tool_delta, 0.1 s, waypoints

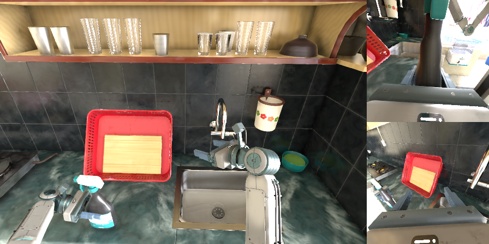R 85 404 535, -58 34 74, 78 0 62, 84. L -329 678 491, 98 18 -4, -4 0 -100, 56. Head 2 29. Camera 959, 0 49 87, 100 0 0

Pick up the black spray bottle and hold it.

R499501501500499499500 L509500498500500500493 E500501
